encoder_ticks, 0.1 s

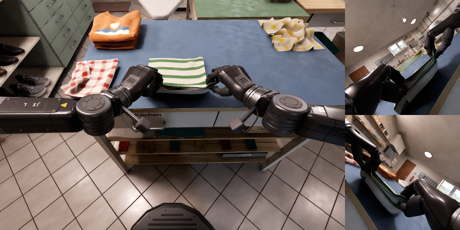R joints 78 64 -89 131 -4 -37 84, 497 -124 937, 57 33 -76, 65 38 65, 0, tips 16 42 123, 21 57 125, 4 54 124, -12 51 122, -28 53 109. L joints 89 49 -101 130 -7 -52 93, 498 47 936, 57 -33 -76, -66 37 -65, 0, tips 16 -41 123, 21 -56 125, 4 -54 125, -13 -50 121, -28 -53 110. Torso joints 228. Base. Head 0 49. Camera 120 -1 1305, 58 0 -81, 0 -100 0
2934,2779,1038,3537,2002,1622,3006,0,16,42,123,21,57,125,4,54,124,-12,51,122,-28,53,109,3058,2602,895,3522,1973,1460,3107,0,16,-41,123,21,-56,125,4,-54,125,-13,-50,121,-28,-53,110,228,0,0,2048,2047,2601

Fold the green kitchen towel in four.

3096,2738,982,3469,2260,1636,2877,0,16,49,120,21,51,123,5,51,123,-12,51,122,-28,53,109,3178,2576,883,3456,2179,1516,3033,0,17,-48,120,21,-52,123,4,-51,123,-13,-50,121,-28,-53,110,229,0,0,2048,2047,2600
